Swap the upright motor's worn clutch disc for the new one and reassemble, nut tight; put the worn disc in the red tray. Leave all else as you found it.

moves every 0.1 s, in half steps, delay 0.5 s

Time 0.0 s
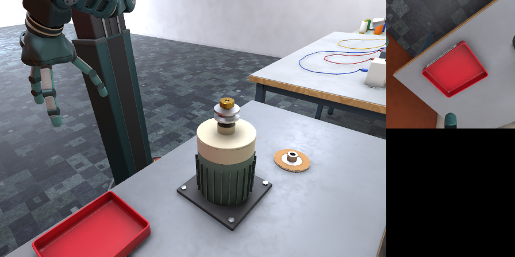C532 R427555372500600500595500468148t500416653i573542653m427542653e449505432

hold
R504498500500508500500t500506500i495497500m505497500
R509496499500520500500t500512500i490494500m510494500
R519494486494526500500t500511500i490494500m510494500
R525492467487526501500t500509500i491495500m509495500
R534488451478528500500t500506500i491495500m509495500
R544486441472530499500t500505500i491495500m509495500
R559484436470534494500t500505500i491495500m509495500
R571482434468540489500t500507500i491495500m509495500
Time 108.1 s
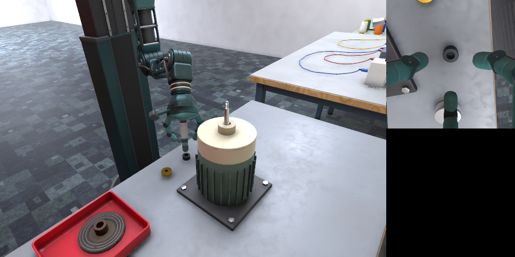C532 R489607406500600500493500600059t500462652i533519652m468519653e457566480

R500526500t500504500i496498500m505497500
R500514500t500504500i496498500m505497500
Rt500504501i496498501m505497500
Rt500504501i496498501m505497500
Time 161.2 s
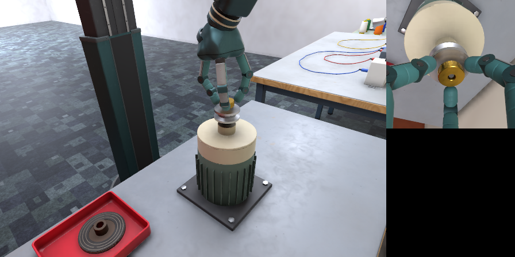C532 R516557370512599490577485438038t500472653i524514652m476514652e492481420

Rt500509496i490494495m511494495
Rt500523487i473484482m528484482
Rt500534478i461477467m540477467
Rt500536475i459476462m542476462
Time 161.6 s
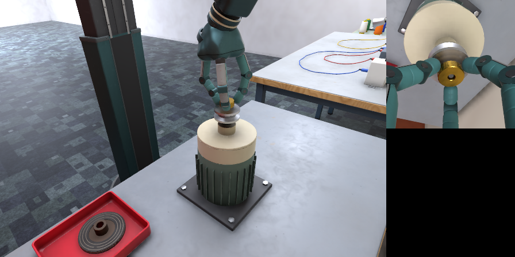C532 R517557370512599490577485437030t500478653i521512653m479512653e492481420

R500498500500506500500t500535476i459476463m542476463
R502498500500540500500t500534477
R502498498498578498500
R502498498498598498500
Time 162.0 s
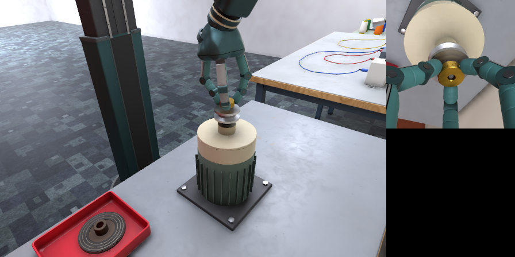C532 R517557370512599490576485437025t500480652i518510652m481511652e492481420

R502498498500602500500
R502498498500602500500
R502498498500604498500
R500498498498602498500
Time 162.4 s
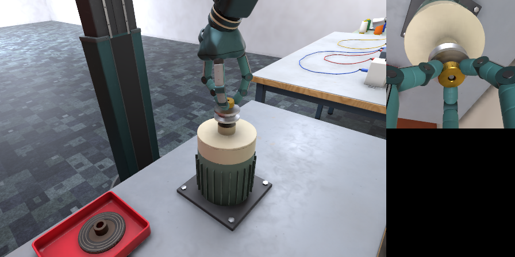C532 R517557370509599489564485424024t500481651i518510652m481511652e492479419

R500498498498602500500
R500498498500602500500
R498498498500602500500
R498498498498588500500
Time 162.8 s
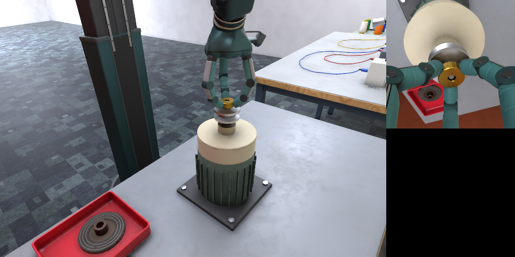C532 R517557370499599485498485401024t500481651i518510652m481511652e489480418

R498498500498574500500
R498498500498568500500
R498498500498564500500
R498498500498540500500
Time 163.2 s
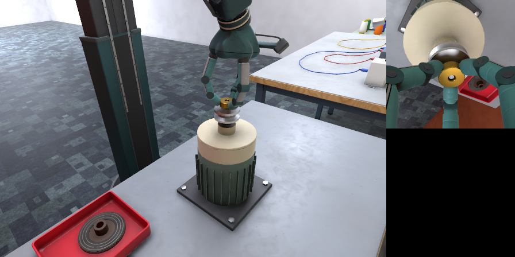C532 R517557370489599490432485428024t500481651i518510652m481511652e484489423

hold
R496498502500504502500
R496498502500504502500
hold
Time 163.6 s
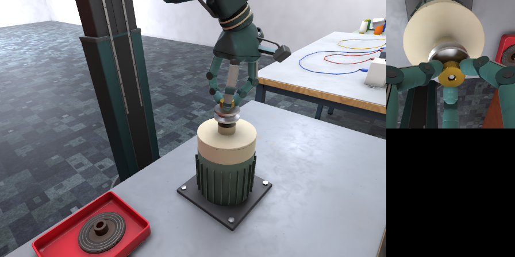C532 R517557370485599496405485473024t500481651i518510652m482511652e481496427

R496498502500506500500
R496498500500520500500
R496498500500534502500t500533479
R498498500498530502500
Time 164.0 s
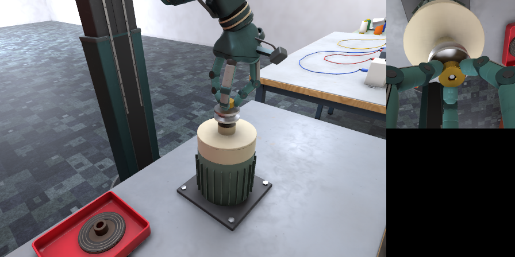C532 R517557370485599498403485483024t500482651i518510652m482511652e481498428

R496498500
hold
Rt500529481i457476462m542477463
R496498500500500500500
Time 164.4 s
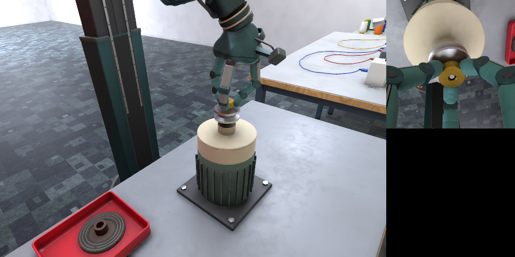C532 R517557370486599499402486490024t500481651i518510652m481511652e481498429

hold
Ri456476462m542477463
Ri456476462m542478463
Rt500525484i461479469m538480470
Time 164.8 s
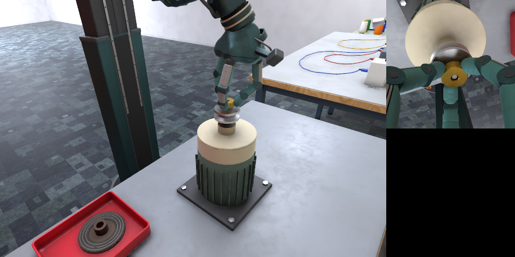C532 R518557370485599500401485499023t500484650i520511652m482511652e481499430

R494498499t500511495i481490491m518491491
R490498499t500499500i500500501m500500501
R490498499500502502500t500499500i501500500m499500500
R490498499500500502500t500499500i501501500m499501500
R494492497t500500499i501500499m498501499
R494482497t500497499i503501499m496502499
R496464498500502500500t500490499i508504499m491505500
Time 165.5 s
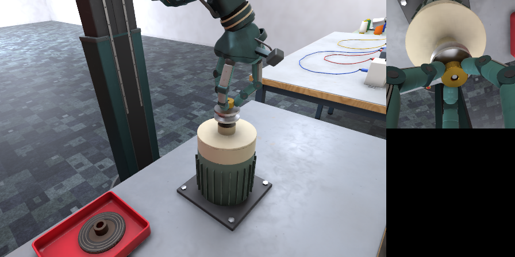C532 R518557370485599500401485498024t500484651i520512652m482511652e481499430

R498452500500506498500t500481500i512507500m487507501
R500450500499512494500t500479501i514508500m486508501
R498458500499520490500t500487501i509505500
R498464502499524488500i505503500
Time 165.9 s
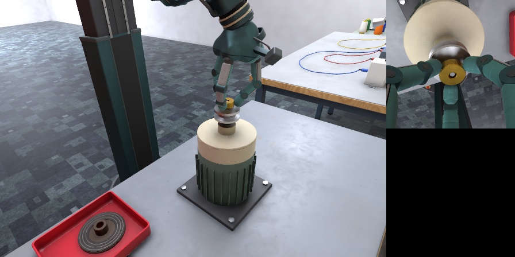C532 R517556370485599500401485498030t500479652i522513653m480512652e480499430

R498466502499524488500
R498468500499524490500
R498470498499522490500
R498478500499516492500
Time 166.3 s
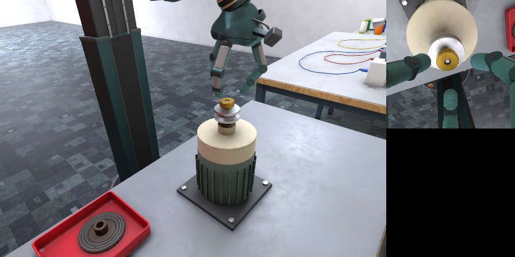C532 R517548370487599500401487503058t500461652i533519653m469518653e480499430

R500486502499510494500
R500492502498506498500
hold
hold
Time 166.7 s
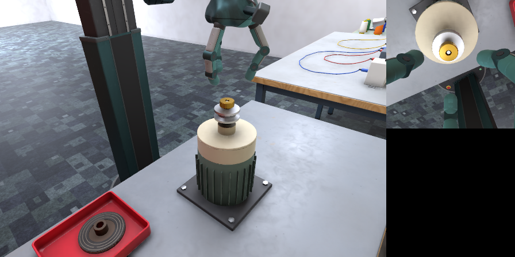C532 R517540370496600501402496520069t500456652i537522653m463521653e477501431

hold
hold
hold
R502500498
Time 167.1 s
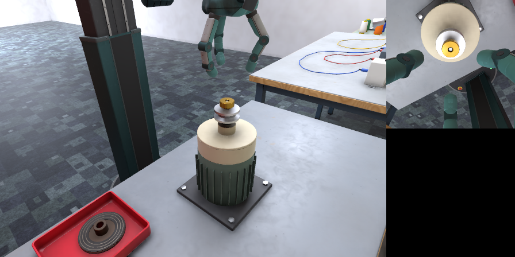C532 R517537370500600500404500529070t500456652i537522653m463521653e476503432

hold
hold
hold
hold
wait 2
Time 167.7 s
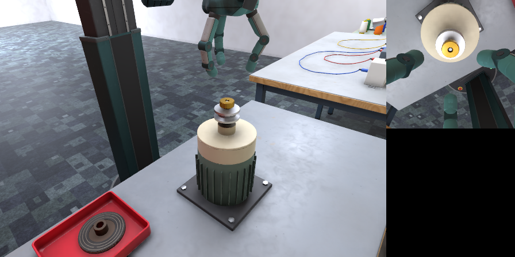C532 R517537370500600500404500529070t500456652i537522653m463521653e476503432

hold
hold
hold
hold
